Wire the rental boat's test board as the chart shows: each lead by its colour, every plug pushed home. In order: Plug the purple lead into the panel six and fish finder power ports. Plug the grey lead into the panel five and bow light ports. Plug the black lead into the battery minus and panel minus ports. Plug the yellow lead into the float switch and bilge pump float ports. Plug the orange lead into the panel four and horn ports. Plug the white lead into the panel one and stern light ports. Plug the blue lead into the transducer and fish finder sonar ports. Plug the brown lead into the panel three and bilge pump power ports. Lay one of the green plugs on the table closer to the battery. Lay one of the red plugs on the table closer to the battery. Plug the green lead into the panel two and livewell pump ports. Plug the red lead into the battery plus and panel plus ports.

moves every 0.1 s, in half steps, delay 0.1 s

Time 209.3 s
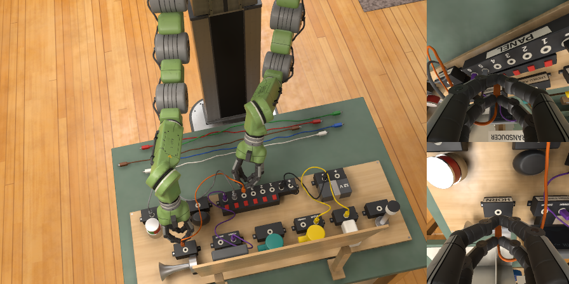C560 R447843361506595470598500518000t518497646i518506648m482508647r482493647e444798456 L498848404481584449594501466000t518504645i518495645m482491646r482506646e530827504

R503546503 L502526504496500499500
R503548503 L502532504
R503532503497500500500 L502528501
R502522504 L502522501
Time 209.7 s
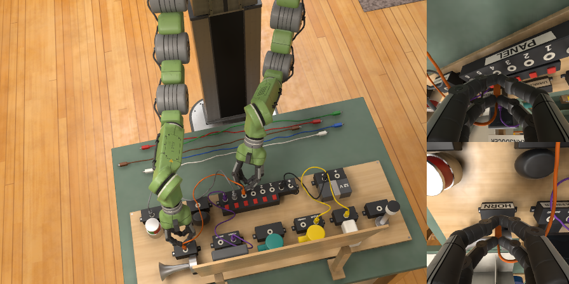C560 R447852360506595470598500518000t518497646i518506648m482508647r482493647e445800456 L498853404482583448594500466000t518504645i518495645m482491646r482506646e531829506

R502518504 L502518504
R500516503 L502518504
R502522504 L503522503
R500528503 L503528503
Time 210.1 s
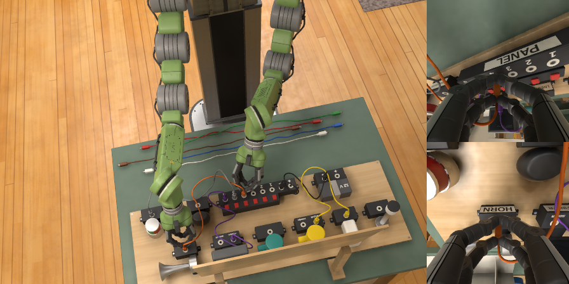C560 R447855361506595468598500518000t518497646i518506648m482508647r482493647e445802457 L498856404481582447594499466000t518504645i518495645m482491646r482506646e531830507

R500532503 L502532501
R500530503 L503530500
hold
R502512501 L503512500
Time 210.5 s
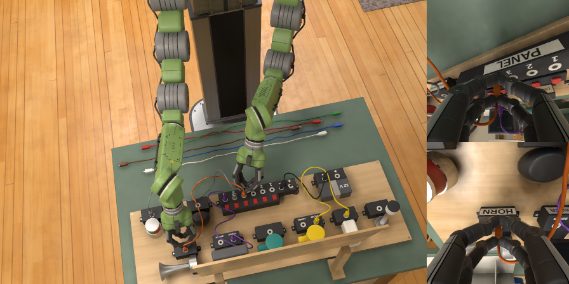C560 R447856361505594467598501518000t518497646i518506648m482508647r482493647e445803457 L498858404481582446594500466000t518504645i518495645m482491646r482506646e532831508

R502504501 L503504500
R502502501 L503502500
hold
hold
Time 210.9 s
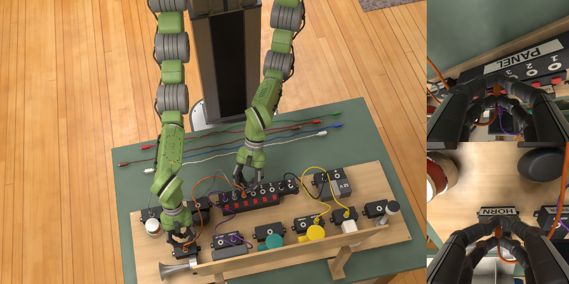C560 R447856361506595469598500518000t518497646i518506648m482508647r482493647e445803457 L498857404481583447594500466000t518504645i518495645m482491646r482506646e532831508

L502504501
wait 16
Rt500533476i500452458r500547460 Lr500456463
Rt500525483i500461469m500461471r500539471 Lt500478485i500534474m500537473r500464473
Rt500506495i500484489m500483490r500516490 Lt500495496i500513492m500516491r500486491
Rt500490500i500506498m500504499r500495499 Lt500509501i500493500m500497499r500506499
Rt500489501i500510500m500508500r500491500 Lt500510502i500489502m500493501r500510501
Rt500491501m500510500r500490500 Lm500492501r500511501
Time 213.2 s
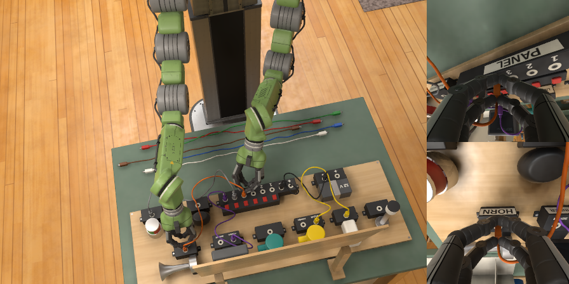C560 R447856361506595469598500518000t518494645i518506646m482508646r482492646e445803457 L498858404481583447594500466000t518507645i518495644m482491645r482507645e532830508

Rt500495501i500507501m500509501r500492501 Lm500492502r500507502
Rm500506500r500498500 Lm500495501r500502501
Rm500504500 L502496504m500499500
R500488513 L504488511m500502500r500499500
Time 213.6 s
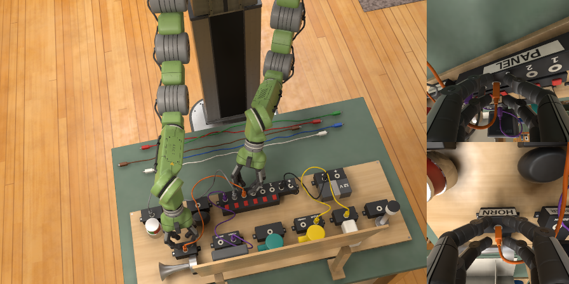C560 R447857360505595469598500518014t518485647i518515647m482517647r482483647e445803457 L499858404482583447594500466014t518515647i518485647m482483647r482517647e532831508

R497478521m500501500r500501500 L507480519
R497462531500498503500 L511460528501502498500
R496444536503494505500m500498500 L514444533505506494500
R495440530508478515500m500497500 L513438527511514483500
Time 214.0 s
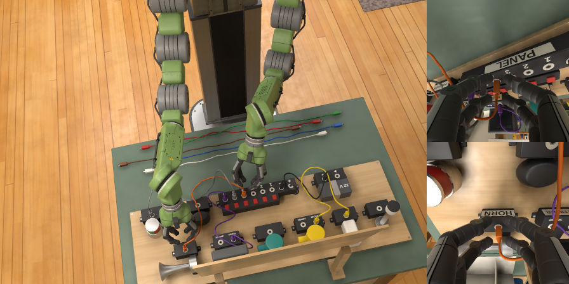C560 R446853364505595469598501518015t518485647i518516647m482519646r482484646e444805460 L500854408482583448594499466015t518515647i518485647m482484647r482516647e532831509

R493442520515462526500 L514442520519522474500
R493446518518456531500 L515444516524526468500
R492446519517454533500 L518442516524528465500
R490448531517454533500 L527442523524528465500
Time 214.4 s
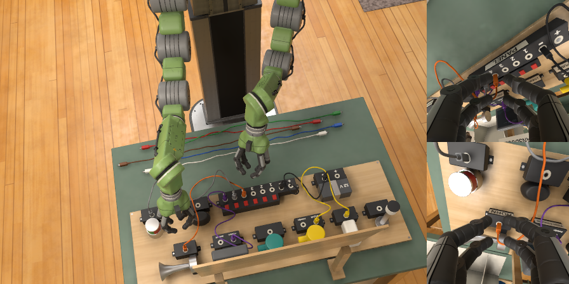C560 R444840369496597477590513541015t518485647i518516647m482516646r482484646e446799459 L503842413490591460587489452015t518515647i518485647m482484647r482516647e530823502

R489448541517454533500 L541446532526528467500
R484456555517454533500 L560454541526528467500
R483466567517454533500 L578464551524526468500
R480480575515458531500 L591478557523524470500
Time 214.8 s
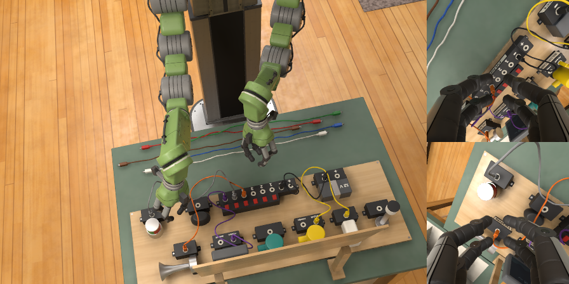C560 R441830377480597483566526570015t518485647i518516647m482516646r482484646e449794461 L512831419506597477571480433015t518515647i518485647m482484647r482516647e528809497

R478490581515462529500 L598488560520524470500
R478500587516462527500 L597498565520524470500
R479510592516464527500 L594506565522522471500
R479522598515464529500 L588518567522522471500
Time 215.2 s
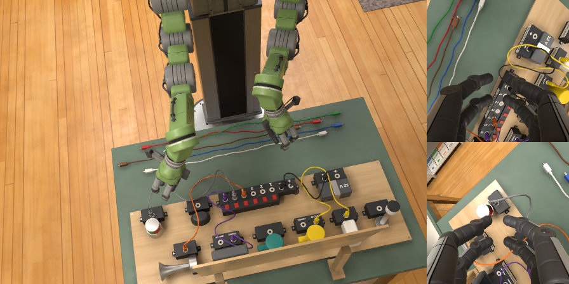C560 R436828394465592484536529589015t518485647i518516647m482516646r482484646e451798476 L532828432524596488553477418015t518515647i518485647m482484647r482516647e534800507

R483532604517462530500 L579530570520524470500
R487544605517460530500 L561542568522524469500
R491554603517460530500 L542554562522522469500
R495566598517460530500 L521566555523524467500
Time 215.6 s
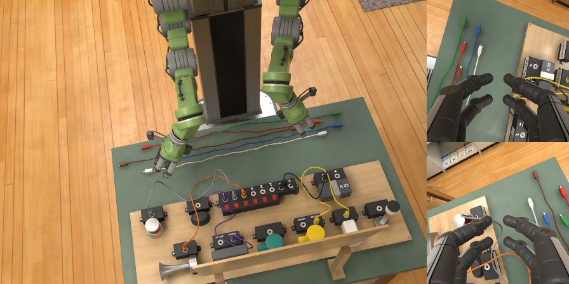C560 R432834415452585480504524597015t518485647i518516647m482516646r482484646e450808499 L549834446542591497534481408015t518515647i518485647m482484647r482516647e538801520

R500574589517460530500 L504574548524526468500
R503578571517460530500 L494576537522524471500
R505574549513462527500 L491572526518522473500
R507558529512470520500 L490556515515518479500
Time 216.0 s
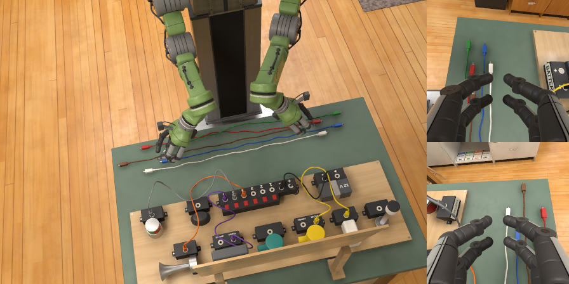C560 R431849434441576473470511595015t518485647i518516647m482516646r482484646e447817523 L552849457561579502513492401015t518515647i518485647m482484647r482516647e537808528

R504540514508478515500 L492540506511514483500
R503522505505488510500 L496522502
L500506500501502498500
hold
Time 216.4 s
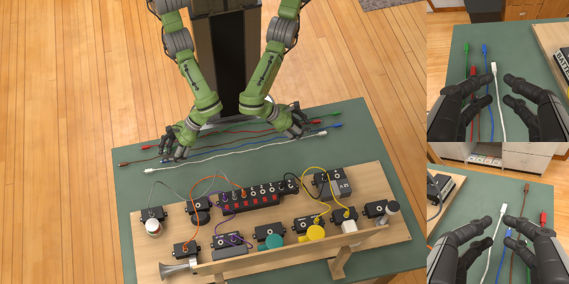C560 R432858437437570467454500589015t518485647i518516647m482516646r482484646e445820530 L550858458571570501502499400015t518515647i518485647m482484647r482516647e536812528

R500498503
hold
hold
R499500502
R497500500 L497500503
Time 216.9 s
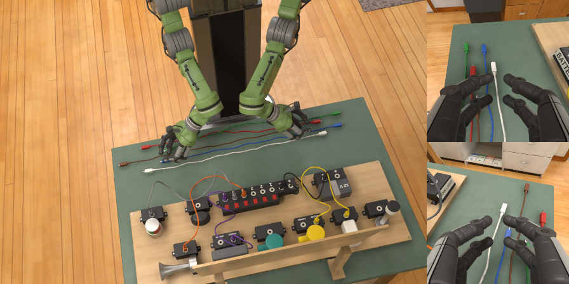C560 R432858437437570467453500589015t518485647i518516647m482516646r482484646e445820530 L550858458571571501502500400015t518515647i518485647m482484647r482516647e536812528

hold
hold
hold
L527508505501496490500
L553516509503492481500
